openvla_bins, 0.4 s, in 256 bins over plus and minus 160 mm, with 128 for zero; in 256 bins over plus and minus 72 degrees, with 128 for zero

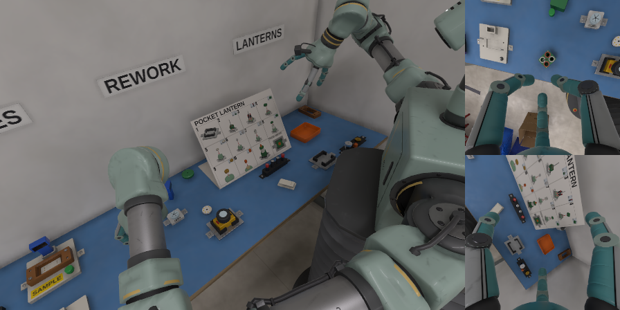R 235 -250 796, -30 50 81, 23 -79 57, 142, tips 0 -82 147, 71 41 147, -71 41 147. L -203 196 546, -20 72 66, 21 -63 75, 33, tips 0 25 147, 21 -12 147, -21 -12 147. Base. Camera 717, -10 -77 -63

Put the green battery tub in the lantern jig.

128 128 128 128 128 128 255 128 128 128 128 128 128 128 128 128 106 142 157 123 143 110 58 128 128 128 128 128 128 128 128 128 128 128 128
